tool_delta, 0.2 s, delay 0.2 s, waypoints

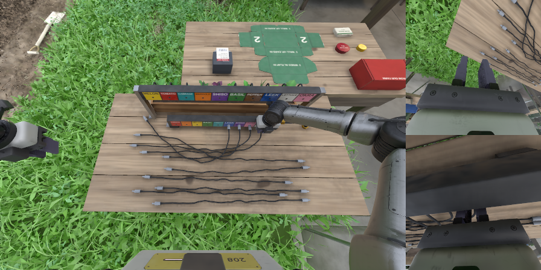R 300 686 299, 0 100 0, 100 0 -1, 12. L -450 405 114, 0 100 0, 94 0 34, 25. Base. Head 0 69. Camera 738, 0 93 36, 100 0 0

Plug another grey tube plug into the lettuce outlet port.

R497500499500500500513 L499500500 B500500500 E500500
